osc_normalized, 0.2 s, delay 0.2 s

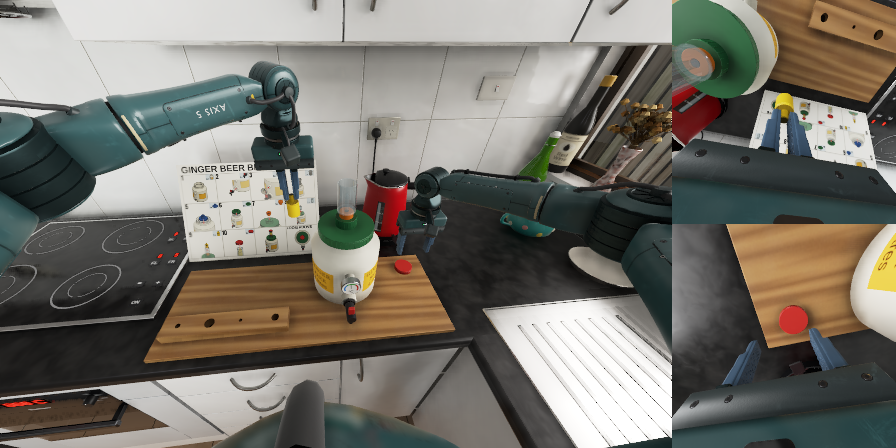R 555 -281 89, 1 0 -100, 1 100 0, 69. L 563 42 285, 13 0 -99, 0 100 0, 11. Base. Camera 115 -10 535, 79 -9 -61, -11 -99 0

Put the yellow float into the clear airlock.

[0.000, 0.000, 0.000, 0.000, 0.000, 0.000, -0.25, -0.047, -0.167, 0.232, 0.000, 0.000, 0.000, 0.85, 0.000, 0.000, 0.000]
